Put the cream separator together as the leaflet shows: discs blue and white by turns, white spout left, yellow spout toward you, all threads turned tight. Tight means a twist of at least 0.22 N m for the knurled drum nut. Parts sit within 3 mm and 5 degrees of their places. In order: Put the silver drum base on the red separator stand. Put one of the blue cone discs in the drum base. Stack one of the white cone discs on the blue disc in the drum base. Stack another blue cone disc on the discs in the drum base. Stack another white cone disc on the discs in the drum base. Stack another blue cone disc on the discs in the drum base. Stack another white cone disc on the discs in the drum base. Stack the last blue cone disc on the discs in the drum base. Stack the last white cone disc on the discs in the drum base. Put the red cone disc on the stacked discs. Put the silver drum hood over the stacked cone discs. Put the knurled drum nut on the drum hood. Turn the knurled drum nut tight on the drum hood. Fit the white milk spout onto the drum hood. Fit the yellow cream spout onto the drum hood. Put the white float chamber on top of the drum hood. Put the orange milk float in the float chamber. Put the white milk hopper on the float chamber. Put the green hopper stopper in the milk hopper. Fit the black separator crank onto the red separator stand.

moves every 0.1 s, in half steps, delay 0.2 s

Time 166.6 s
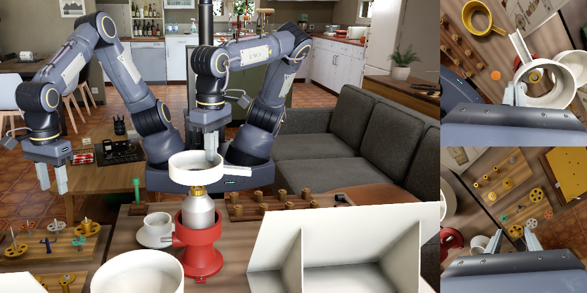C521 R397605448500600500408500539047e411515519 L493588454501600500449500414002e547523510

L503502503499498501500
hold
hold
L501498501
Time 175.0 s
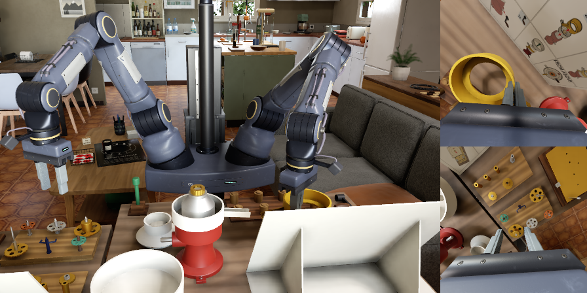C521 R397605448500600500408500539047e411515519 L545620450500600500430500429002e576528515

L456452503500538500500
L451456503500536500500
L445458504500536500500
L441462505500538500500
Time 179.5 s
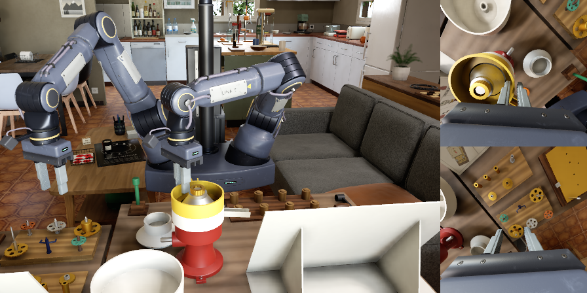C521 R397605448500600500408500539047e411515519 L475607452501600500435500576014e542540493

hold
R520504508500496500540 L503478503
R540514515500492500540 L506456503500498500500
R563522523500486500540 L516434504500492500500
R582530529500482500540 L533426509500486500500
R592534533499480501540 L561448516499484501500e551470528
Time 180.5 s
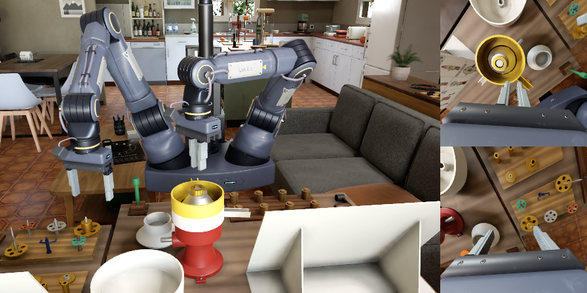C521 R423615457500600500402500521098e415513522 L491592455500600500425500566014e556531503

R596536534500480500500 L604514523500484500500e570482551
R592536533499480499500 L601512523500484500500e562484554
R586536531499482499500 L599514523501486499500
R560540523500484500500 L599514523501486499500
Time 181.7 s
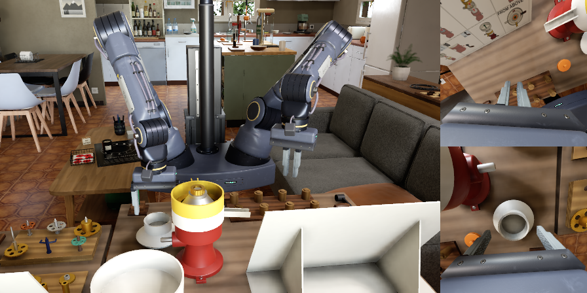C521 R455633469500600500400500494100e426515510 L546605467500600500408500540014e583523532

hold
hold
hold
L497500500
hold
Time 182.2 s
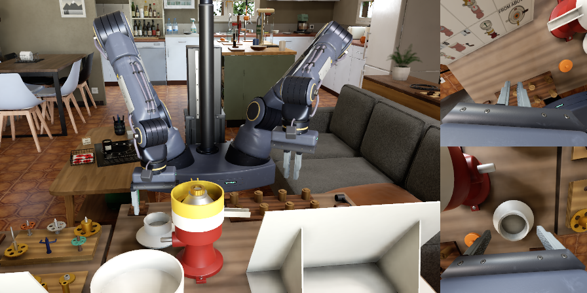C521 R455633469500600500400500494100e426515511 L546605467500600500408500539014e583522532

L499498501
hold
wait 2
R500512500
R499524501
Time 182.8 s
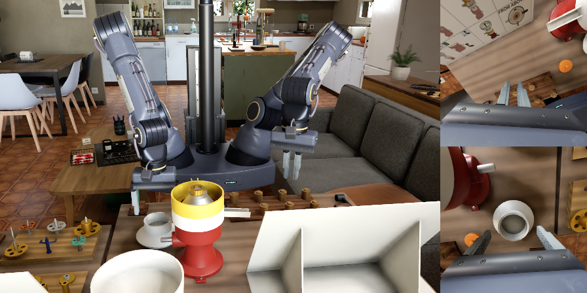C521 R455633469500600500400500494100e426515511 L546605467500600500408500539014e583523532

R499534501
R500538503
R500534503
R499526501
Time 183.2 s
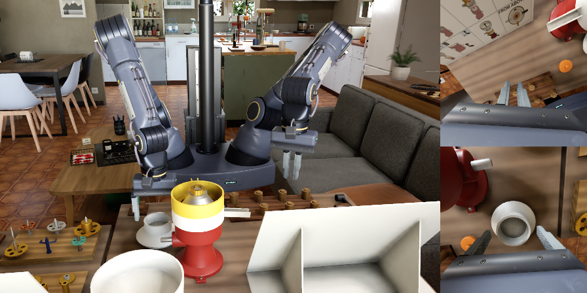C521 R455640469500600500400500494100e428518505 L546605467500600500408500539014e583523532

R499514501
hold
hold
R500498503500500500460
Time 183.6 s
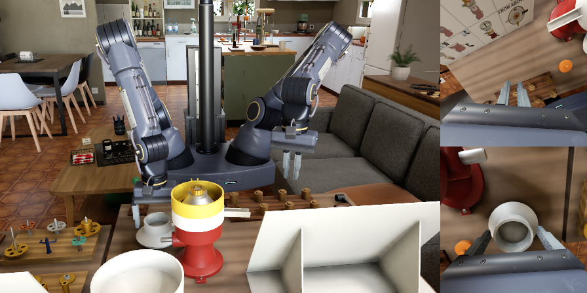C521 R455644469500600500400500494100e429519502 L546605467500600500408500539014e583523532

R500498503500500500460
R499498501500500500460
R500500500500500500460
R500500500500500500460
R500500503500500500490
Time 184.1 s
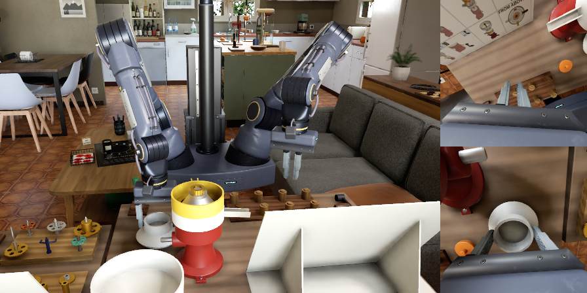C521 R455644469500600500400500494075e429519503 L546605467500600500408500539014e583523532

R500500503500500500490
R500500503500500500490
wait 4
R499478501
R499452501
R500424500
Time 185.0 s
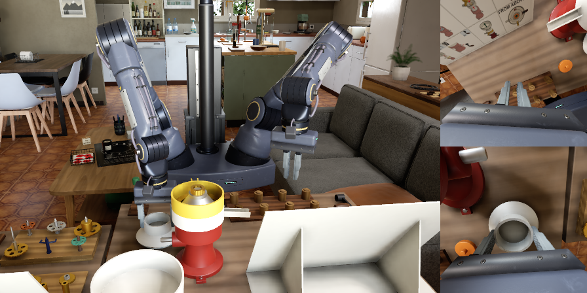C521 R455643469500600500400500494074e429519504 L546605467500600500408500539014e583523532

R500400500
R500388500
R500388503
R500388503
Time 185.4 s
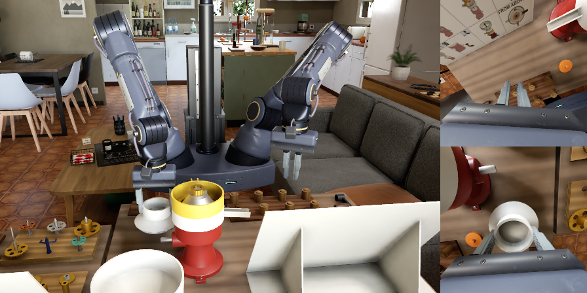C521 R455626469500600500400500494074e423512518 L546605467500600500408500539014e583523532

R500390500
R504388496
R512390490
R529406475
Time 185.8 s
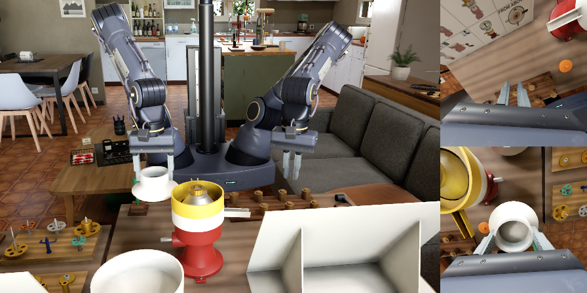C521 R455601468500600500400500494074e418509530 L546605467500600500408500539014e583523532

R549420456
R567450439
R576478429
R579498426
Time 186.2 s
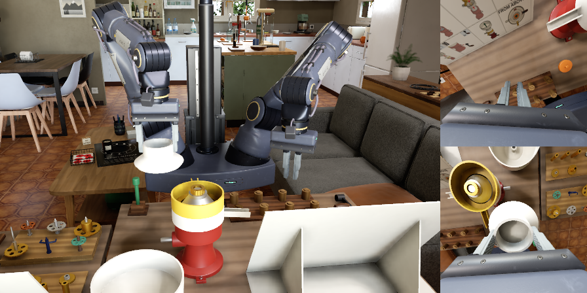C521 R463582461500600500400500494074e424510524 L546605467500600500408500539014e583523532

R579508429
R567522439e551532430
R548530457
R525526476
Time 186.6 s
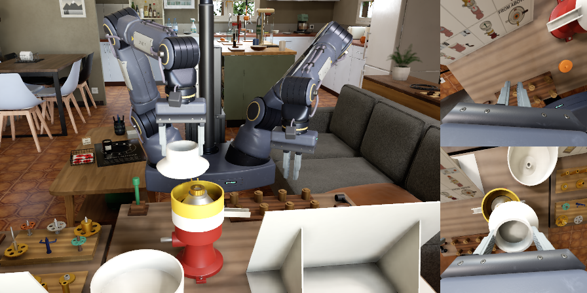C521 R481582445499600501400499494074e437516507 L546605467500600500408500539014e583522532

R507516493
R500506500
hold
hold
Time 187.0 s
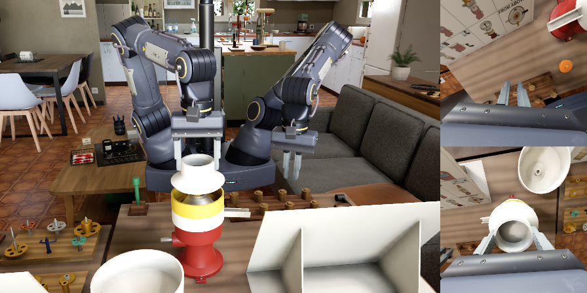C521 R486587441500600500400500494074e440518503 L546605467500600500408500539014e583522532

R497498503
hold
hold
R499510501
R497524503
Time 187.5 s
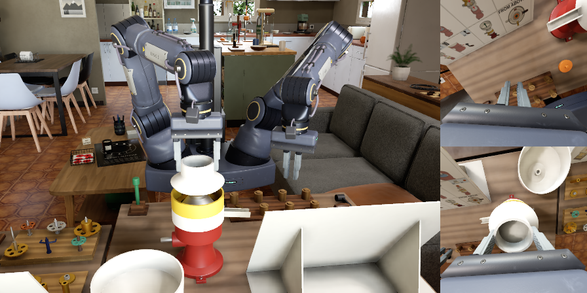C521 R486587441500600500400500494074e440518503 L546605467500600500408500539014e583522532

R496526502
R497522503
R499520501
R499516501
